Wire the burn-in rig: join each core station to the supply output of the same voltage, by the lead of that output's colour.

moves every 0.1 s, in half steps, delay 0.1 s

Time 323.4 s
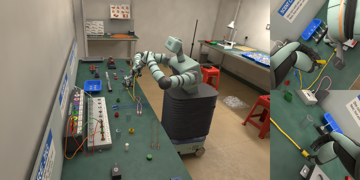C526 R487680623499600502405500470021t513523604i520556605m505556605e515631704 L506646604509599505600491500006t512470604i519451605m505451605e556629540

R502516500
R502508500500500500500
R502502502
R502502502
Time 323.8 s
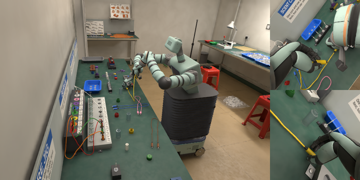C526 R487683623499600501405499470020t512523604i520556605m505556605e515633704 L506646604509599505600491500006t512470604i519451605m505451605e556629540

hold
Rt500499500
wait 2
R502500500t500501500i500498500m500497500
Rt500503500i500496500m500495500
Ri500496500
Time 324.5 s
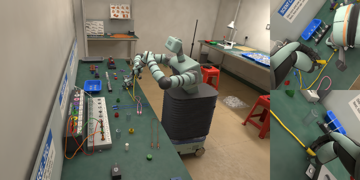C526 R487683623499600501405500470019t512523604i520555605m505554605e515633704 L506646604509599505600491500006t512470604i519451605m505451605e556629540

Rt500504500i500495500m500495500
Rt501504500i500495500m500495500
Rt501505500i500495500m500495500
Rt501505500i500495500m500495500
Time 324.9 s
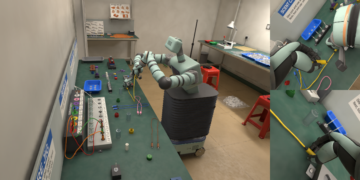C526 R487683623499600502405500470011t512524605i520549605m505548605e515633704 L506646604509599505600491500006t512470604i519451605m505451605e556629540

Rt501506500i500495500m500495500
Rt501503500i500497500m500499500 Lt502493498m500503499
Rt501509498i499497499m500497498
Rt502515495i498495497m499495496
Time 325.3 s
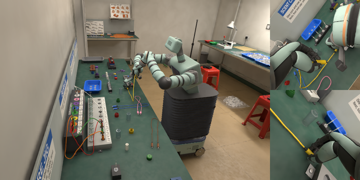C526 R487683623499600502405500470009t512524605i521546606m506546606e515633704 L506646604509599505600491500006t512470604i519452605m505452605e556629540

R502502502t502520493i498493497m499493496
hold
Ri498492497m499492497
R500500502 L500498502
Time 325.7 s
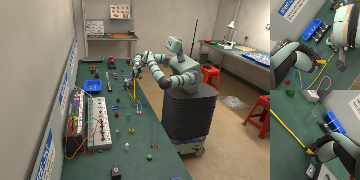C526 R487683623499600501405500470007t512526605i520546605m505546605e515633704 L506646604509599505600491500006t512470604i519452605m505452605e556629540

R498494504 L497498506
R493484505 L492498513
R487470506 L485496524
R483458510 L480496534
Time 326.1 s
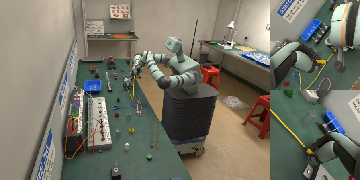C526 R485681623499600502405500470007t512526605i520546605m504546606e515631705 L504646607509599505600491500006t512470604i519451605m505452605e554629543

R479460522 L477496539e472512543
R476470531 L475496541
R473480539 L473498541
R470486547 L475498541
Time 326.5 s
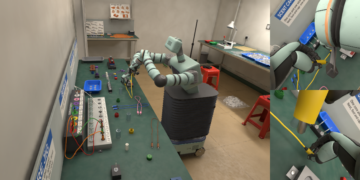C526 R480674629499600502405500470007t512526605i520546605m504546606e516629710 L498646616509599505600491500006t512470604i519451605m505452605e549629552

R471490551 L475496539
R473490551 L475498539
R472490549 L475498539
R472492549 L475496539t502492498
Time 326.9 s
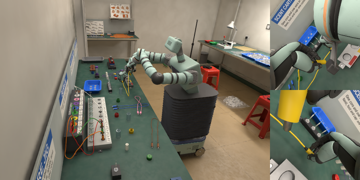C526 R473673641499600501405500470007t512526605i520546605m504546606e518629719 L491646625509599505600491500006t512470604i519451605m505452605e545628562

R474490547 L475496537t502491498
R474490543 L478496533t502490497i499506498m500504498
R482492534 L485498524t502489497
R489494521 L492498515t501491497m500503498
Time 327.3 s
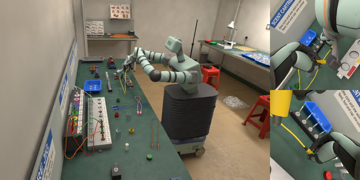C526 R467671650499600501405500470007t512526605i520546605m504546606e520629725 L486646632509599505600491500006t512470604i519451605m505452605e542628571

R497494508t501518494m500491496 L497496506t501494498i499505498m500502499
hold
hold
hold
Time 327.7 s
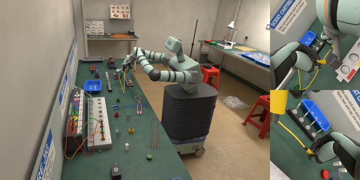C526 R466671651499600501405500470007t512526605i520546605m504546606e520629726 L485646633509599505600491500006t512470604i519451605m505452605e542628572

hold
hold
hold
R502496496 L502496496
hold
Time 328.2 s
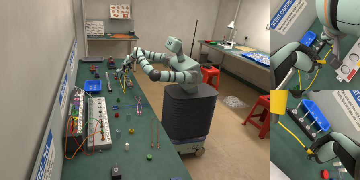C526 R466671651499600501405500470007t512526605i520546605m504546606e520629726 L485646633509599505600491500006t512470604i519451605m505452605e542628572

hold
hold
R508494501 L506490501498504502500
R514490502 L508482501496506503500
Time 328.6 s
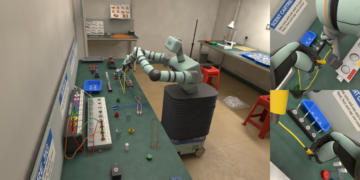C526 R466671651499600502405500470007t512526605i520546605m504546606e520629726 L485645633508600504600492499006t512470604i519451605m505452605e542628572

R522482505 L512472502493510505500
R528474506 L516462502489516507500e499492508
R530460504502496502500 L518450504485522508500
R530446504501492506500 L520442505483526510500
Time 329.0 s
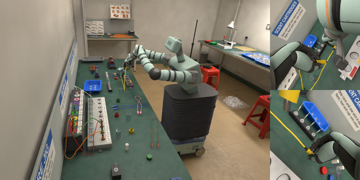C526 R471666652498600502405499469007t512526605i520546605m504546606e521626729 L487638633504600496599496487006t512470604i519451605m505452605e542624573

R526430503501490510500e512466516 L524436505480528512500
R520418503498488512500 L526434505480530512500
R512406500498484514500 L524432503480530512500
R508398499500482516500 L524434503480530512500
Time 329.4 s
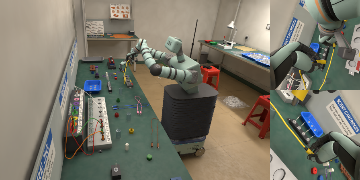C526 R475649653488599500409490460007t512526605i520546605m504546606e525618733 L492624634492598481594501466006t512470604i519451605m505452605e543616575

R506396499500480516500t500518494m500491495 L524436501480528512500
R506396497500480516500 L527438497480528512500
R506394497500482518500 L530442484483526510500
R508396499500482518500 L535448464485522508500
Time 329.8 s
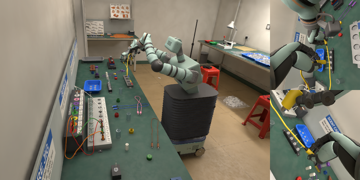C526 R475626653476597498418478447007t511526605i520546605m505546606e527611734 L497610633478593470584502446006t512470604i519451605m505452605e545609574

R515406496500484516500 L542458441487518506500e512494453
R523416495500486514500 L546466421491514505500t502491498m500503499
R537430493501488510500 L551472402494510503500t502490497
R550442490499492506500 L556474392494508503500t502489496i499506498m500504498
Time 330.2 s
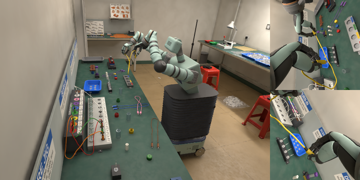C526 R480608652466594494427470438007t511526605i520546605m505546606e529606733 L506603616470589466577502436006t513470604i519451605m505451605e551607559

R560456488499496504500 L556478390494506501500e543506413
R564468488 L554480396494506501500t501490497i499507498e545516419
R558476491 L544482411496504501500
R547482492 L535486430498504500500
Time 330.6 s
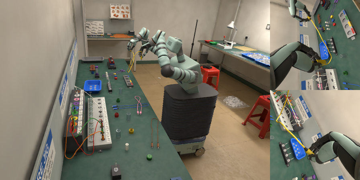C526 R493600650465593493429469437007t511526605i520546605m505546606e532600733 L517599594466587464574501432005t512470604i520451605m506452605e561608541

R533488494 L524490451498502498500
R523490497 L516492470498500498500
L510494487498500500500t502491497i499505498m500503499
L504496497t501493498m500502499
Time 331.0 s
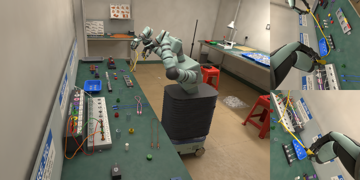C526 R498599649465593494429469437007t511526605i520546605m505546606e533598733 L520598586466587464573500431006t512470604i520451605m506452605e566608535

hold
Rt502518494
hold
hold
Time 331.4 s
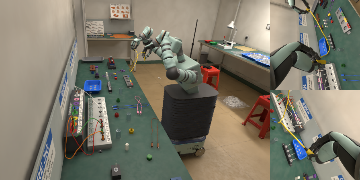C526 R497599649465593494429469437007t511526605i520546605m505546606e533598733 L520598586466587464573500431006t512470604i520451605m506451605e567608535

hold
L504498502
hold
L502496502
hold
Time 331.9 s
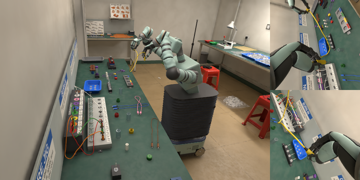C526 R497599649465593494429469437007t511526605i520546605m505546606e533598733 L520598587466587464573500431006t512470604i520451605m506451605e566608535

hold
hold
Le519486490
Le543466479
Lt502492497m499503498e547464480
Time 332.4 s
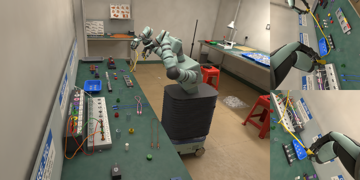C526 R497599649465594494429469437007t511526605i520546605m505546606e533598733 L520598587466587463573500431006t512470604i520451605m506451605e571604533

Lt502490497m499504498e546462486
Lt502489497i499506498e546462490
Le543464493
Le531474498
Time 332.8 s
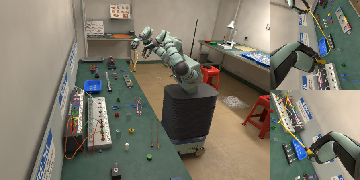C526 R497599649465593493429469437007t511526605i520546605m505546606e533598733 L520598587466586463573500431005t512469604i520451605m505451604e582595531

Lt502491497
Lt502494498i499505498m500502499
hold
R504496501
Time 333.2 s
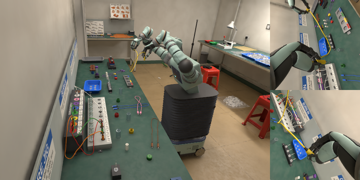C526 R497599649465593494429469437007t511526605i520546605m505546606e533598733 L520598587466587464573500431006t512470605i520451605m505451604e584593531

hold
B502503499
B505510496
B508519493
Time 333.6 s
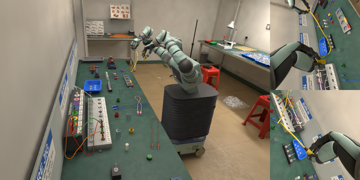C526 R497599649465593493429469437007t511526605i520546605m505546606e533598731 L520597587466586463573500431006t513470604i520451605m505451604e583593529

B512528491
B516535488
B520542485
Rt503518494 B523548483
